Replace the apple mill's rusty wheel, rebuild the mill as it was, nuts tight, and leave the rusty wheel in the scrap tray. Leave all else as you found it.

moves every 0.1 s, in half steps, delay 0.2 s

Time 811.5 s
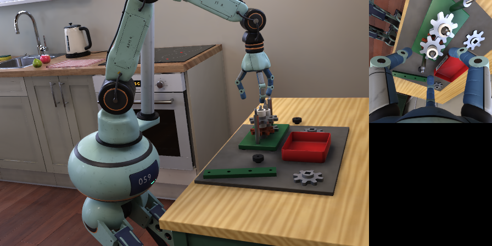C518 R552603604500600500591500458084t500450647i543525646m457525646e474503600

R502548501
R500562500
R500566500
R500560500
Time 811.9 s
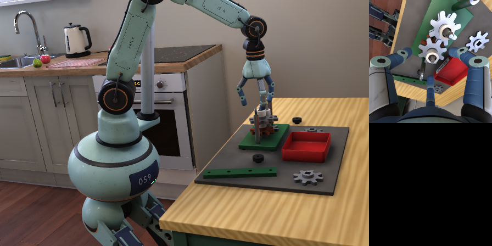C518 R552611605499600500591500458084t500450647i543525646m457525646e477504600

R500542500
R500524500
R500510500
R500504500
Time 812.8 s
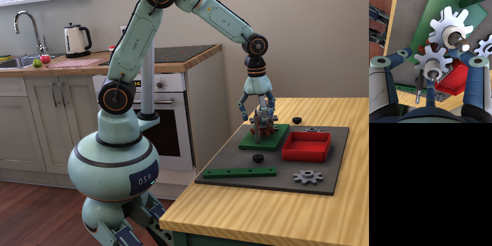C518 R552623604500600500591500458083t500450647i543525646m457525646e483508600

Rt500505500i496498500m504498500
Rt500505500i496498500m504498500
Rt500505500i496498500m504498500
Rt500500499i496498500m504498500
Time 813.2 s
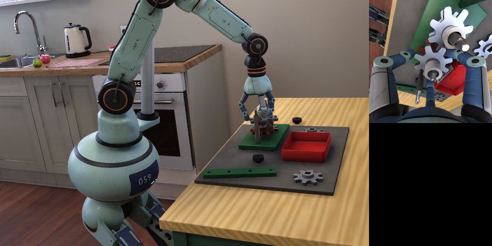C518 R552623604500600500591500458071t500457647i538522646m462522646e483508599

Ri496498500m504498500
Rt500499500i496498500m504498500
Ri496498500m504498500
Ri499499500m504497500
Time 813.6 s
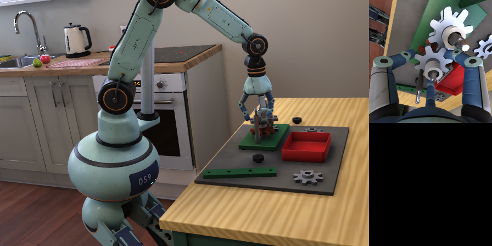C518 R552623604500600500591500458065t500456646i533519647m467519647e483508600

Rt500501500i499499500m501499500
Rt500506499i493496498m506497498
Rt500511498i488493497m511494497
R500498500t500513497i485492495m514492495
R500484500
R500466500t500511498i487492496m513492496
R500448500
R500436500
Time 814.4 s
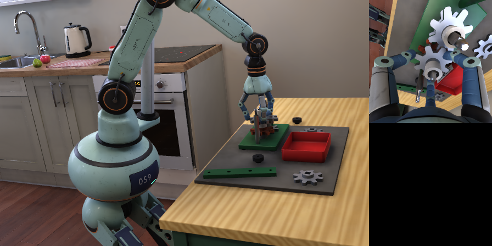C518 R552622604500600500591500458060t500458646i531518646m469518646e482507599

R500432500
R498430496
R480440480
R462454460
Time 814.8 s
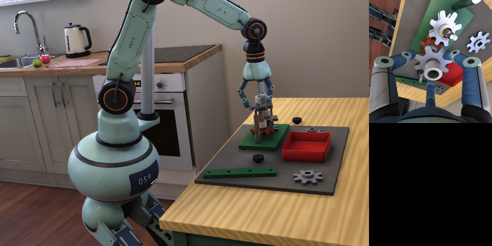C518 R552609604500600500591500458060t500458646i531518646m469518646e476504600

R446474440
R437490429
R432500426
R430508428
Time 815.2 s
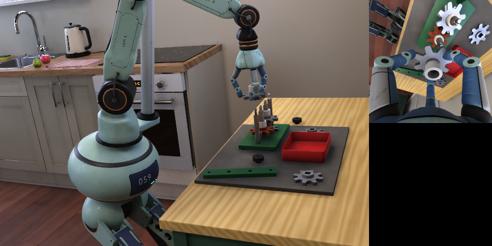C518 R545599597500600500591500458060t500458646i531518646m469518646e466500598

R438530435
R450556445
R464576460
R477584473
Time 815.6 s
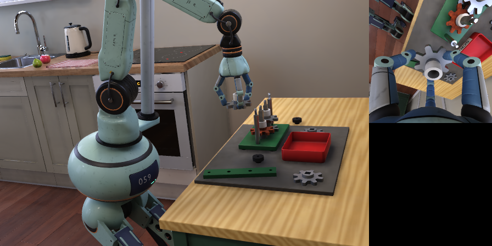C518 R530602581500600500591500458060t500458646i531518646m469518646e456497597

R487586484
R493584493
R497584498
R498580499
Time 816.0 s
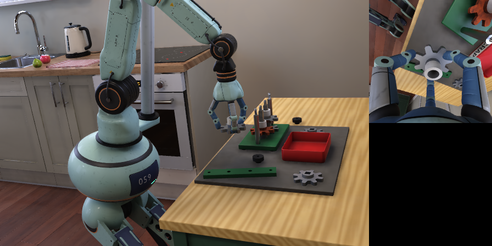C518 R524619575500600500591501458060t500458646i531518646m469518646e462499594

R500572500
R500560500
R500540500
R500524500i488491496
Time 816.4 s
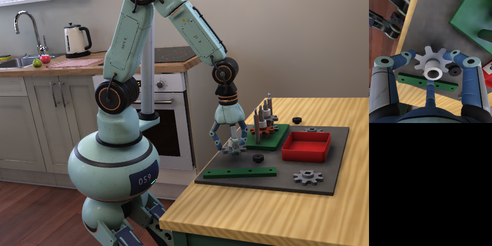C518 R524637574499600500591501458060t500458646i531518646m469518646e474505589

hold
R499502502
hold
hold
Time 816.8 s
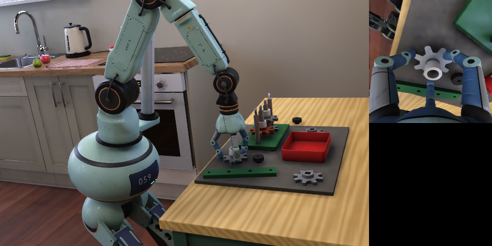C518 R524643574500600500591500458059t500458646i531518646m469518646e478507588

R500502500t500506499i494496499m506496499
R500502500500502500500t500501500i499500500m501500500
Rt500498500i502501500m498501500
R500500500t500496500i504502500m496502500
R500490500t500490500i511507500m488507500
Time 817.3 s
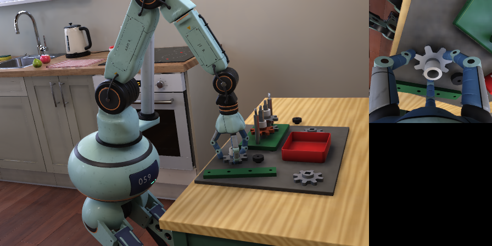C518 R524643574500600500591500458060t500457647i531518646m469518646e478507588

R500474500t500490500i513508500m486508500
R500450500t500497500i509506500m491505500
R499434502500498500500t500502500i503502500m497502500
R501420503
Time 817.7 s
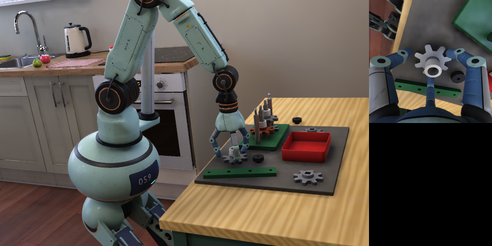C518 R524640574500600500591500458081t500449647i540523646m460523646e476506589

R502414501i499499500
R506412506m501499500
R512410515502500501500
R522410529
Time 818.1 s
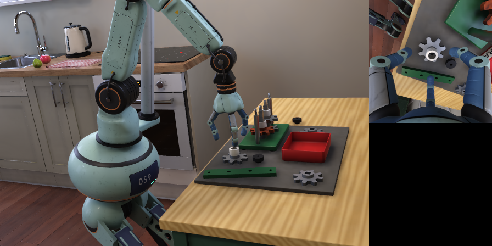C518 R524624575500600500591500458085t500450647i543525646m456525646e464500593

R533418541
R547440560
R557468576
R565488584
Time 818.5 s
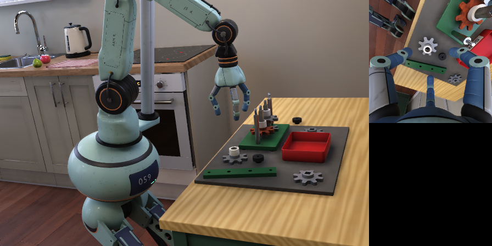C518 R529605580500600500591500458083t500450647i543525646m457525646e456497596

R566498585
R566502585
R566502585
R563504582
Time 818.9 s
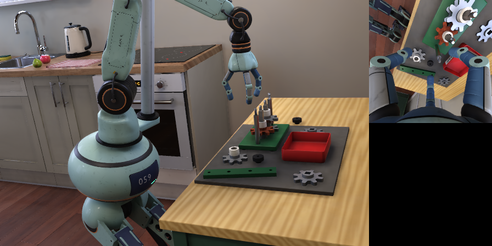C518 R542600598499600500591500458083t500450647i543525646m457525646e464499598

R557508574
R541514554
R523516530
R508512513
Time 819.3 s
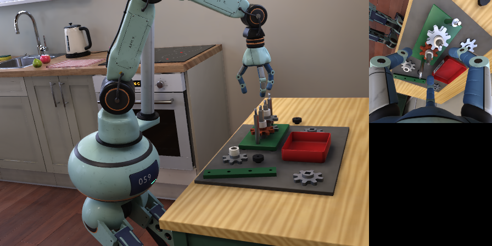C518 R556601615499600500591500458083t500450647i543525646m457525646e477504603

hold
R500500500
hold
R501502498
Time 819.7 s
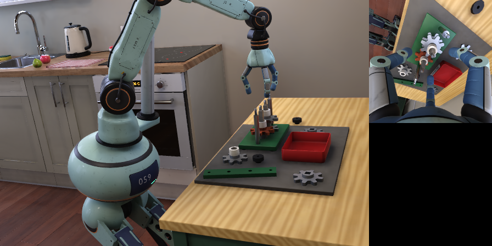C518 R559603619500600500591500458083t500450647i543525646m457525646e481506604

R501512498
R500524500
R500542500
R500556500
R500566500
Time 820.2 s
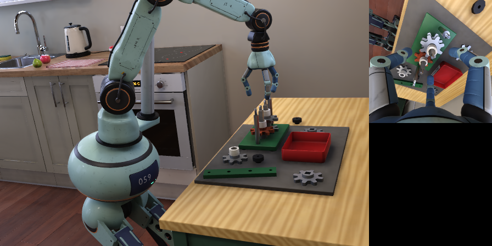C518 R559606619500600500591500458083t500450647i543525646m457525646e482506604

R500564500
R500560500
R500552500
R500538500
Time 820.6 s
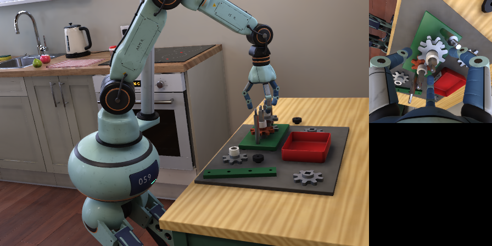C518 R559619619500600500591500458083t500450647i543525646m457525646e487510605

R500522500
R500510500
hold
hold
